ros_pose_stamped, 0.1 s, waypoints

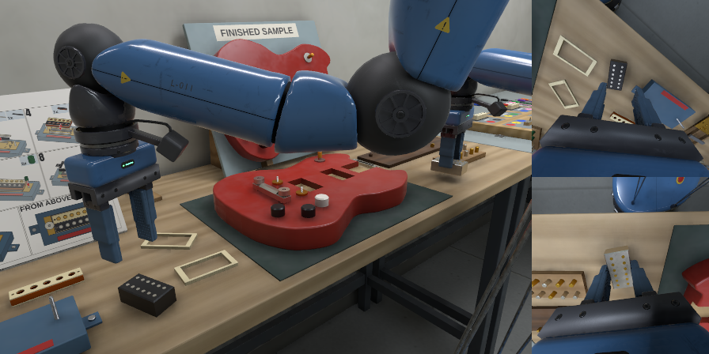R 306 -280 47, 0 0 -100, 0 100 0, 37. L 446 450 103, 0 0 -100, -24 97 0, 48. Base. Camera 13 624 340, 67 -66 -35, -71 -70 -5
right_pose: {position: {x: 0.3062, y: -0.2802, z: 0.0474}, orientation: {x: 0.001, y: 1.000, z: 0.000, w: 0.001}}
right_gripper: {position: 0.0375}
left_pose: {position: {x: 0.4459, y: 0.4502, z: 0.1030}, orientation: {x: 0.123, y: -0.992, z: 0.000, w: 0.001}}
left_gripper: {position: 0.0478}
base: {forward: 0.0000, left: 0.0000, turn_left: 0.000}

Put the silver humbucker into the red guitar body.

right_pose: {position: {x: 0.3134, y: -0.2732, z: 0.0874}, orientation: {x: 0.000, y: 1.000, z: 0.000, w: 0.001}}
right_gripper: {position: 0.0309}
left_pose: {position: {x: 0.4459, y: 0.4504, z: 0.1029}, orientation: {x: 0.123, y: -0.992, z: 0.000, w: 0.001}}
base: {forward: -0.0002, left: 0.0002, turn_left: 0.000}
